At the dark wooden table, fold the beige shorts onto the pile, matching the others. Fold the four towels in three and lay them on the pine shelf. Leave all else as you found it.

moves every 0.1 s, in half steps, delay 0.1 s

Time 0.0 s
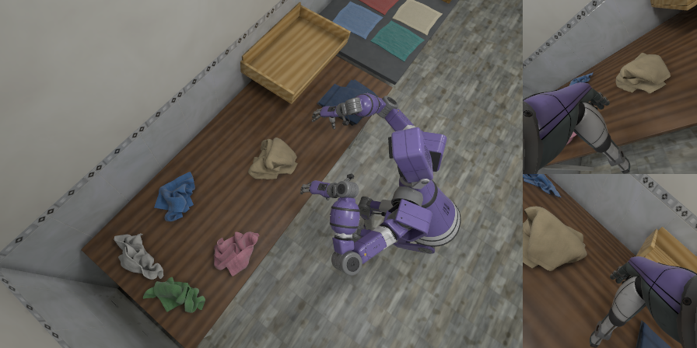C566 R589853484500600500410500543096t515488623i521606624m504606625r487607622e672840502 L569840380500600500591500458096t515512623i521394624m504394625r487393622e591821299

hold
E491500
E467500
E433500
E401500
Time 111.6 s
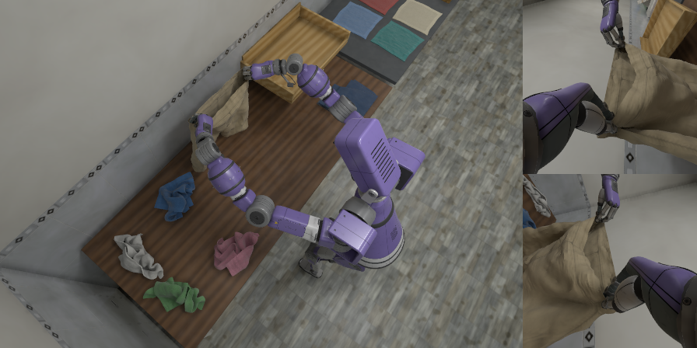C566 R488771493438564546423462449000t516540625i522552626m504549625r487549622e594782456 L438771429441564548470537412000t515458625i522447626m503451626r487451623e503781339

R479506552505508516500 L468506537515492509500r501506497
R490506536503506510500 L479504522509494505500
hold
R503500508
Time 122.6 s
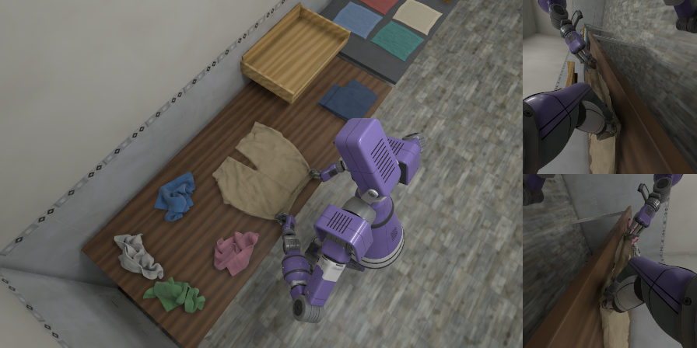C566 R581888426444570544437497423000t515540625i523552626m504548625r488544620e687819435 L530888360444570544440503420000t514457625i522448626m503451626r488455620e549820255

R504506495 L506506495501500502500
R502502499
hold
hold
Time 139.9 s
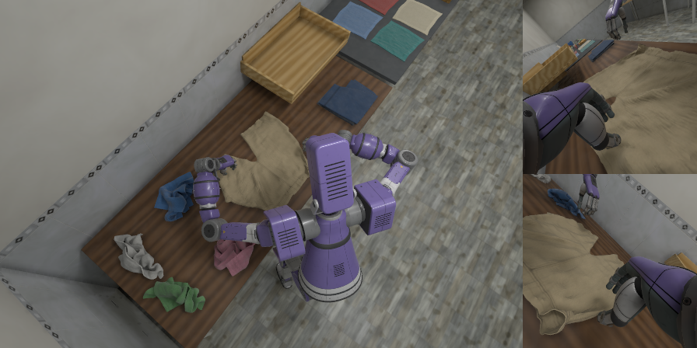C566 R569861443491599506405490529046t515517625i521577626m504577626r488577622e666816409 L462865418504600503425504434032t515477625i521429625m504429625r487429621e455835334

R470498447499468496500 L471520491503506499500
R468498446499468496500 L471522491503506499500
R468498446497468495500 L471520491501508498500
R470498447497466495500e468500524 L471520491501508498500
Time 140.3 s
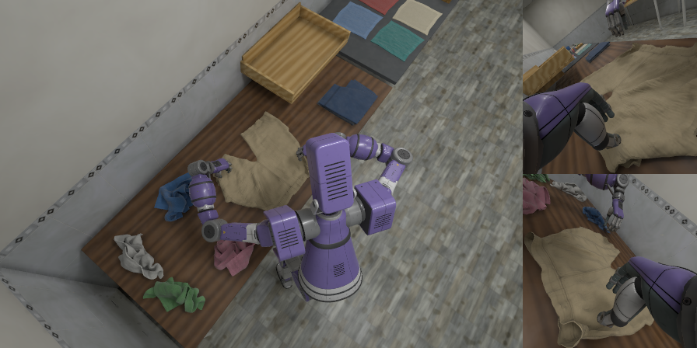C566 R563860433493600503401493508046t515516625i521578626m504577625r488578622e662817412 L457869416505600504422506438032t515477625i521429625m504429625r487429621e455836334

R470498447499466496500e466498523 L471522491503508499500
R469496444499468496500 L472522489503508499500
R469496444497468495500 L472520489503508499500
R468496448498468493500 L471522491501508498500
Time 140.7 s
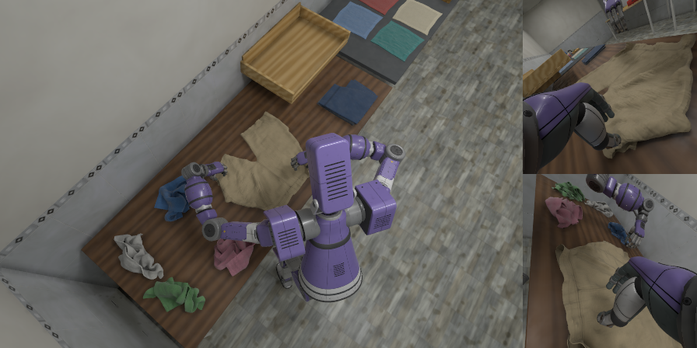C566 R557860421496600501402497482046t515516625i521578626m504577625r488578622e654818417 L451874414507600505418509443032t515477625i521429625m504429625r487429621e456836336

R469498451499470496500 L473520492501506498500
R482500469499480497500 L483512495
L494504498500502500500
R500498500
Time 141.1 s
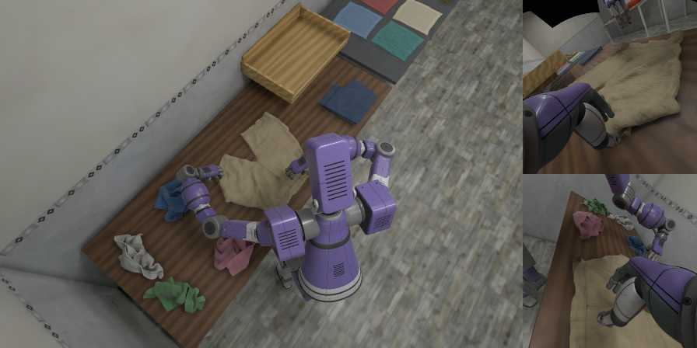C566 R551859411500600500407500462046t515516625i521578626m504577625r488578622e646819421 L446878412509599505416510447032t515477625i521429625m504429625r487429621e456835338

hold
Lt500502500i500498500m500498500r500497500
L501504498503498497500t500508500i500492500m500493500r500492500
L505508497504496495500t500513500i500487500m500487500r500488500
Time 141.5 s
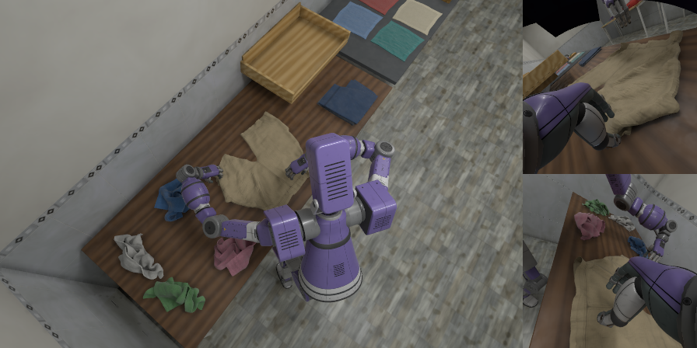C566 R551859411500600500408500462046t515516625i521578626m504577625r488578622e645819421 L446878413509599506416511447034t515478625i521428625m504428625r487428621e456836338

L505510497504494493500t500512500i500489500r500489500
L505510497504494493500
L507510498504496493500
L507510498504496493500
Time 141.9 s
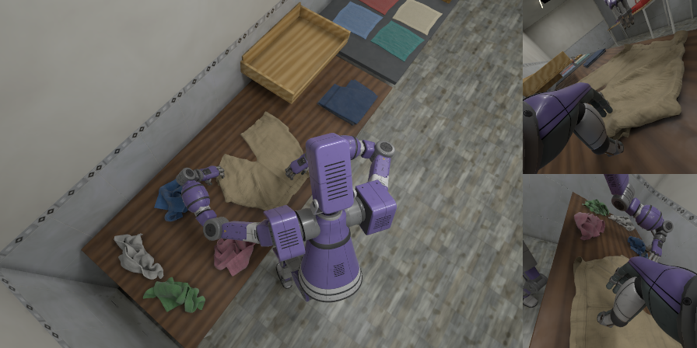C566 R551859411500600500407500462046t515516625i521578626m504577625r488578622e645819421 L447880412513599509418516445058t515490625i521416625m504416625r487416622e457837336

L505512497506496494500
L505512497506496494500
L506510500504496493500
L506512500504496495500
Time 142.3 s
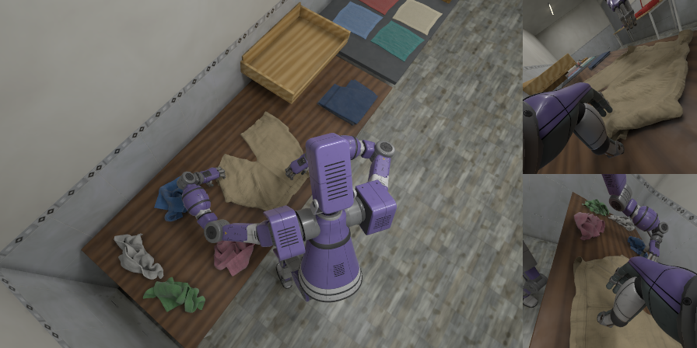C566 R551859411500600500407500462046t515516625i521578626m504577625r488578622e645819421 L448882412519597514421523443060t515491625i521416625m504416625r487415622e458840334

L506514502
L507518504501498498500
L506518508
L506518508
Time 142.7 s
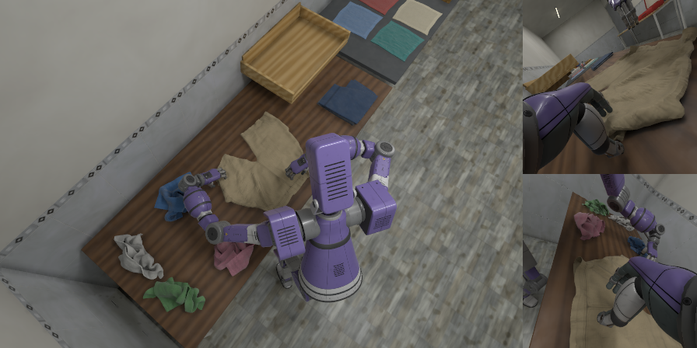C566 R551859411500600500407500462046t515516625i521578626m504577625r488578622e645819421 L450885412520597516423526442060t515491625i521416625m504416625r487415622e459841333

L507510511
L510504514
L512500516
L512500516
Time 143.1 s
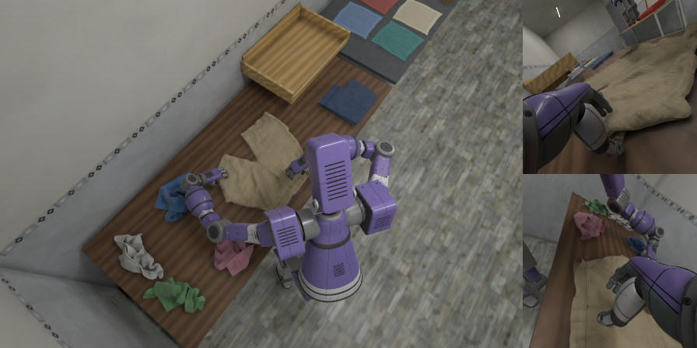C566 R551859411500600500407500462046t515516625i521578626m504577625r488578622e645819421 L451888415521597515423526442060t515491625i521416625m504416625r487415622e460843335

L512500514
L512500514
L506504508
L501508503
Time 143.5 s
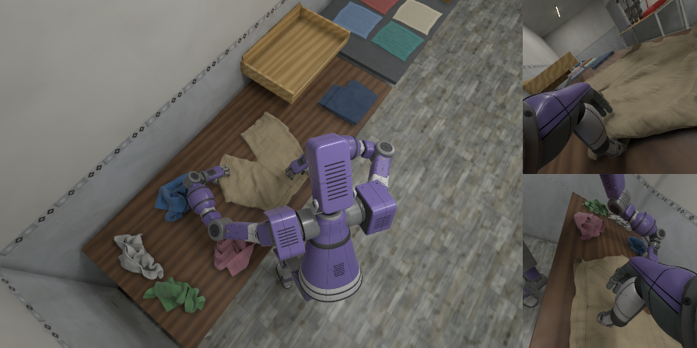C566 R551859411500600500407500462046t515516625i521578626m504577625r488578622e645819421 L454888418521597515423526442060t515491625i521416625m504416625r487415622e461843338

L500506500
hold
hold
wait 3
L494502492
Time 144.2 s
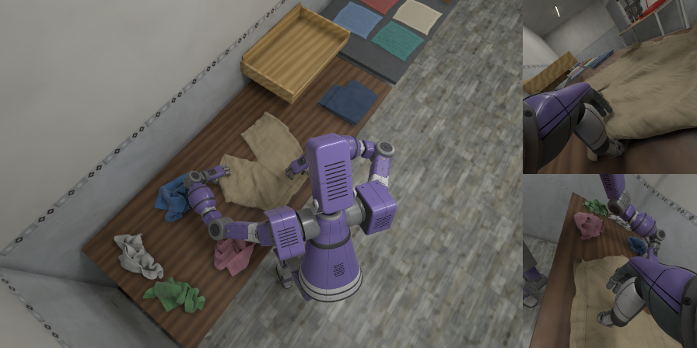C566 R551859411500600500407500462046t515516625i521578626m504577625r488578622e645819421 L454888418520597515423525442060t515491625i521416625m504416625r487415622e461844338

L488504486t501500499
L484504483
L484502483
L482502484t500503500
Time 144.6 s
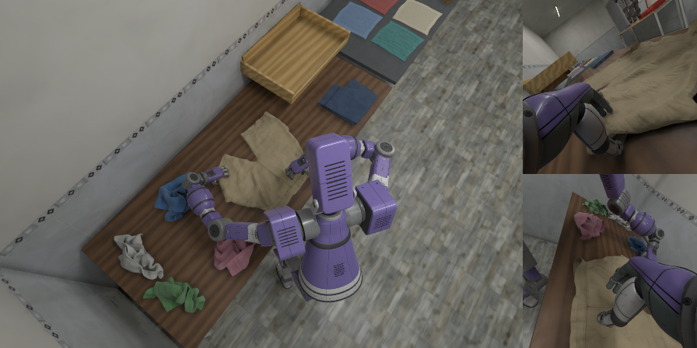C566 R551859411500600500407500462046t515516625i521578626m504577625r488578622e645819421 L452889416520597515423526442057t515488624i521416625m504416625r487415622e461843337

L479502485t500503500
L477500487t500504501
L477500487
L477502487t500504501
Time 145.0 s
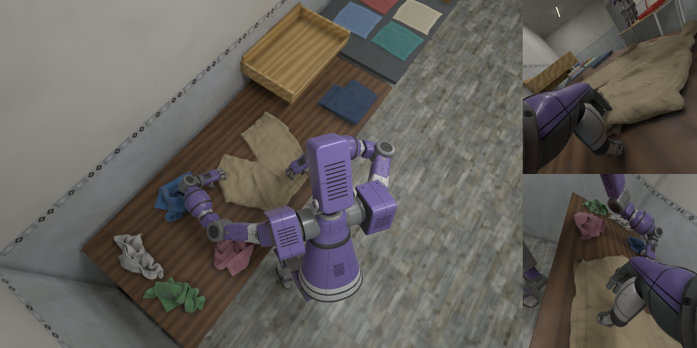C566 R551859411500600500407500462046t515516625i521578626m504577625r488578622e645819421 L448889413520597515423526442058t516489624i521416625m504416625r487415622e460842336

L479502487
L486502491t499505500
hold
hold
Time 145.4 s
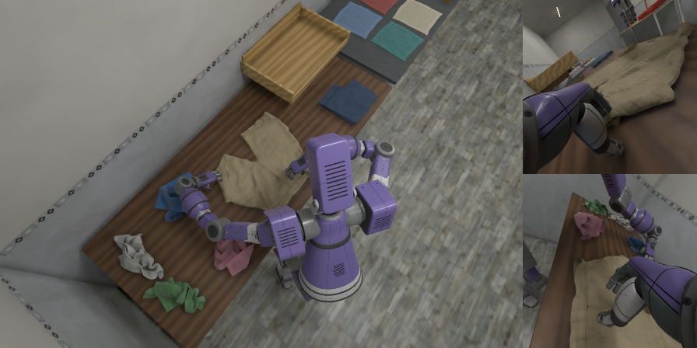C566 R551859411500600500407500462046t515516625i521578626m504577625r488578622e645819421 L444889410521597515423526442058t516490625i521416625m504416625r487415622e459841336

Lt499505500
L502502501
L515500505
L531496508
L539492510t500501499
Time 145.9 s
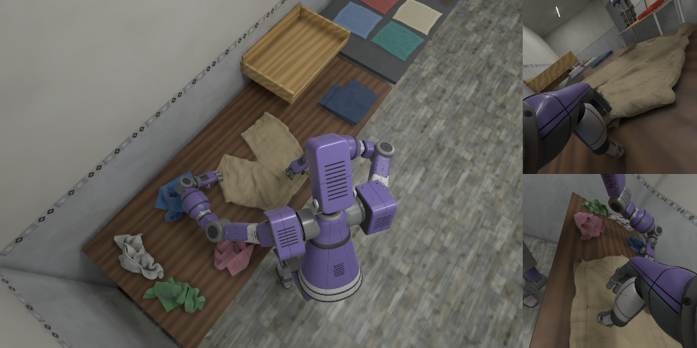C566 R551859411500600500407500462046t515516625i521578626m504577625r488578622e645819421 L447888411520597515423525442063t514494625i521416625m504416625r487415622e459842334

L538490512t500498500
L531494516t500497500
L524498518
L521500519t500498500
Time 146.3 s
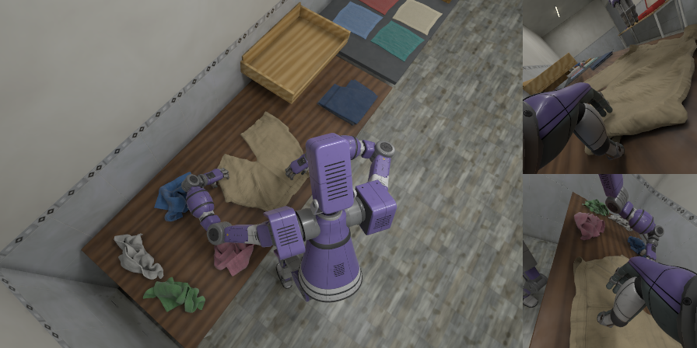C566 R551859411500600500407500462046t515516625i521578626m504577625r488578622e645819421 L454887414520597515423525442061t515492624i521416625m504416625r487415622e460844333

L521500519e501500509
L519500519
L517500518
L511506512
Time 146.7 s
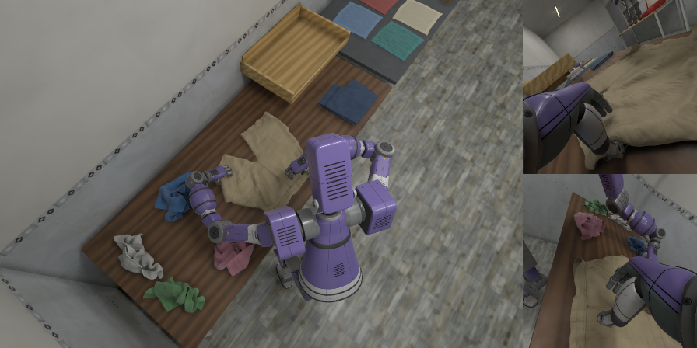C566 R551859411500600500407500462046t515516625i521578626m504577625r488578622e645819421 L458887418521597515423526442060t515491624i521416625m504416625r487415622e461844335

L501510503
L492508493
L485502487
L482502484t501500500
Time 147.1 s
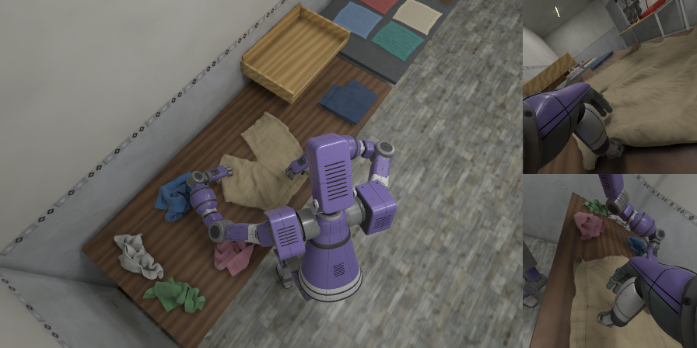C566 R551859411500600500407500462046t515516625i521578626m504577625r488578622e645819421 L457888417520597515423526442059t515490624i521416625m504416625r487415622e461844335

L482502484
L480500483
L478500485
L476502484t500502500
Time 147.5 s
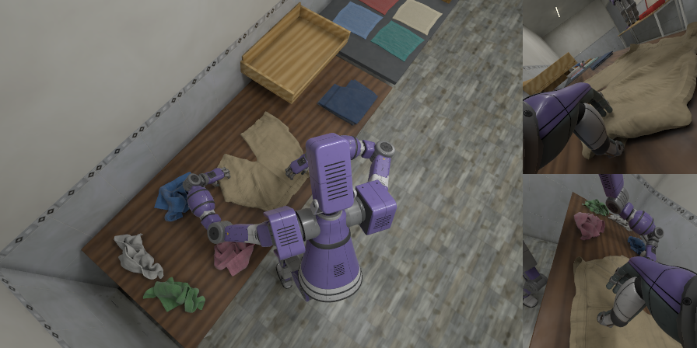C566 R551859411500600500407500462046t515516625i521578626m504577625r488578622e645819421 L453888414521597516423526442058t515490624i521416625m504416625r487415622e460843334

L478502485
L478500485
L477500487
L486502491
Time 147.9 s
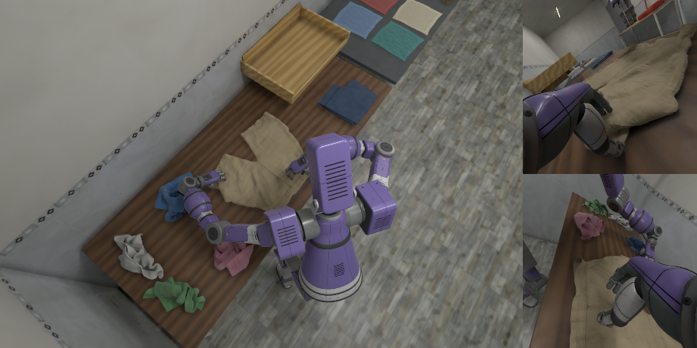C566 R551859411500600500407500462046t515516625i521578626m504577625r488578622e645819421 L448888410521597516423526442059t515490624i521416625m504416625r487415622e459842333

Lt500503500
hold
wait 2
L485502500
L470500501
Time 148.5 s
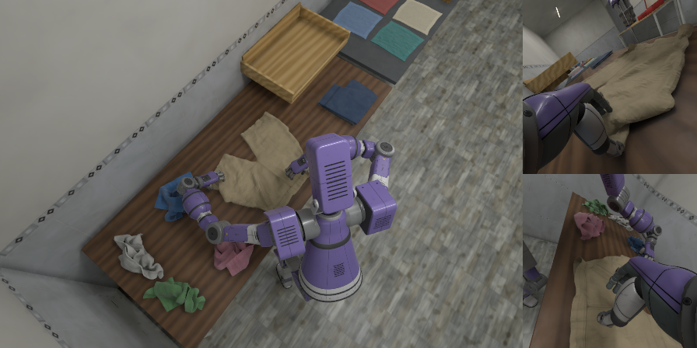C566 R551859411500600500407500462046t515516625i521578626m504577625r488578622e645819421 L446888410520597515423526442059t515490624i521416625m504416625r487415622e459841334

L464502501t499503500
L463502503
L466502508
L469502513
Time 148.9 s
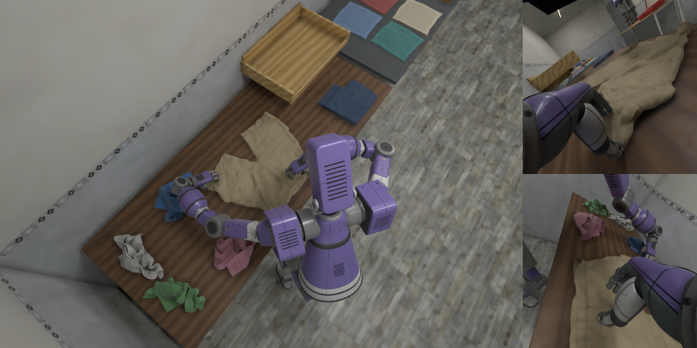C566 R551859411500600500407500462046t515516625i521578626m504577625r488578622e645819421 L438888411521597516423526442059t515491624i521416625m504416625r487415622e458837343

L470502516
R498502499 L472502515
R490508484500496500500 L481496509497496503500
R481514467500490500500 L494488500494490506500t499503500
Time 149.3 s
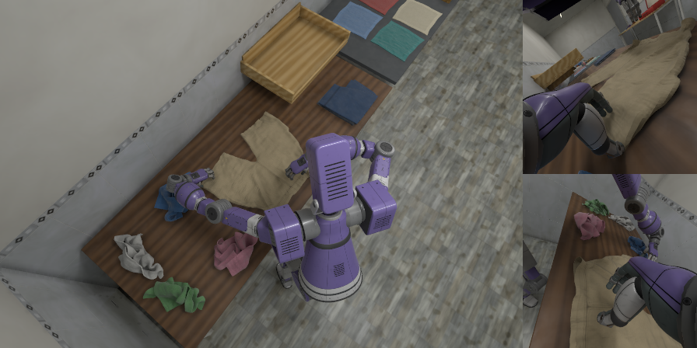C566 R551859410500600500408500462046t515516625i521578626m504577625r488578622e645819421 L433888414521597515423526441060t515491624i521416625m504416625r487415622e458830354

R474518454500486500500 L498482493493486508500t500499500
R472520449500486500500 L500478492494484506500
R471520451500486500500 L501478496492484506500
R471520451500484500500 L501480496491486508500
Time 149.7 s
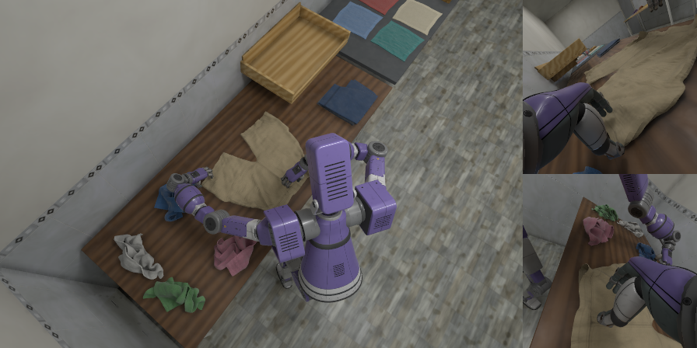C566 R544864399500600500413500451046t515516625i521578626m504577625r488578622e636824423 L432884412512599511429516431060t515491624i521416625m504416625r487415622e456834341

R472522449500484500500 L499480496491486508500
R472520449500484500500 L499480496492484506500
R471520451500486500500e455514503 L499480496494484506500
R471520451499486502500e455514503 L500480494493486508500
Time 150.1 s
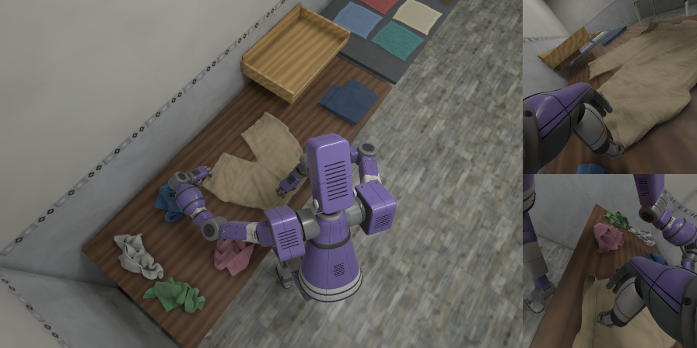C566 R538868389501600500418500442046t515516625i521578626m504577625r488578622e629827424 L432880412507600506436509423060t515491624i521416625m504416625r487415622e455834336

R473520452499486502500 L499482496491486508500e489486474
R473520452500484500500 L499480496492486506500e490484478
R479514466500488500500 L499484496494490505500
R492506485
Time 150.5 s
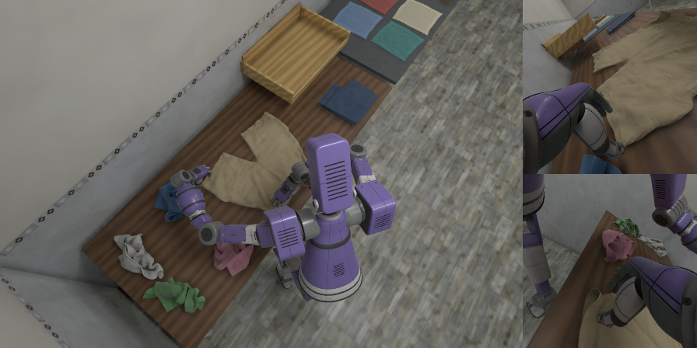C566 R532873378500600500426500433046t515516625i521578626m504577625r488578622e616831423 L431875410500600500445500416060t515491624i521416625m504416625r487415622e453831329

hold
R500500500
Rt500502500i500499500m500499500r500499500 Lt500499500i500501500r500501500
R498506499500498500500t500503500r500496500 L499506502t500494500i500506500m500506500r500506500
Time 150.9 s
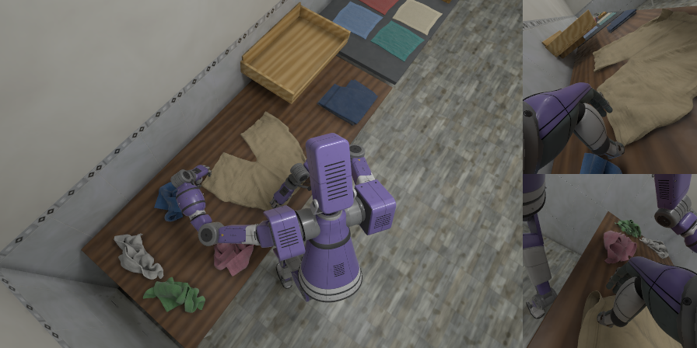C566 R532873378500600500426500433045t515517625i521578626m504577625r488578622e616831423 L431875410500600500445500416060t515491624i521416625m504416625r487415622e453831329

R495516494500496500500t501508499i500496500m500498500 L499514502500502500500t500488500i500512500m500512500r500512500
R494522492500496500500t500502500m500497500 L497518501t500488500i500511500m500512500r500511500
R492522493500494500500t500505499i500496499m500498499 L495520503500504500500t500495500i500502500m500501500r500505500
R492522493500494500500t500498500i500499500m500498500 L497520503t501485497i500508499m500503499r500503500
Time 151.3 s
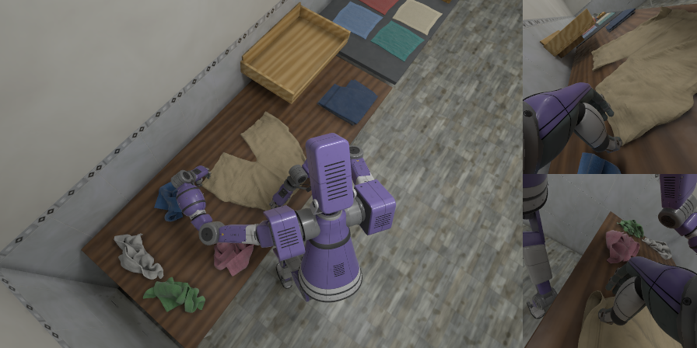C566 R531876377500600500428500431038t515522624i521574626m504574625r488574622e615833422 L431878410500600500444500417038t515480624i521427625m504427625r487426622e453832330

R492522491500494500500 L497520501500504500500t500498500i500502500m500502500r500501500
R492522491500494500500 L497520501t500494499i500505499m500504499
R494524494500496500500t500499500 L497520503500502500500t501489497i500508498m500506499
R495524494500496500500 L497520503500502500500t500503500i500498500m500500501
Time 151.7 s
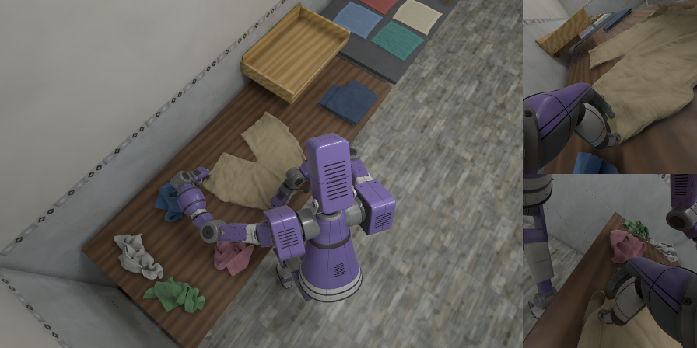C566 R529882375500600500431500427038t515520624i521574626m504573625r488574622e612836421 L430883411500600500442500419025t515471623i521433624m504430624r487428622e454834333

R497522497 L499520502t500507501i500496501m500499501
R500524500 L500520500
R502524501 L501522498m500499500
R500524500 L501522498
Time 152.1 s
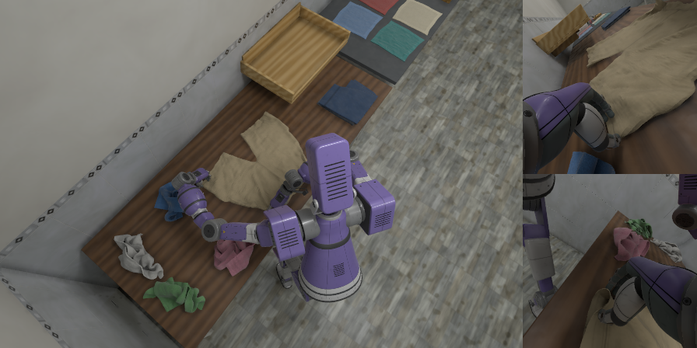C566 R529887374500600500432500426038t515520624i521574626m504573625r488574622e612838420 L430887411500600500441500419033t515477624i521429625m504429625r487428622e455835334

R500524500 L500520500
R500516500 L499514502
R500508500
hold
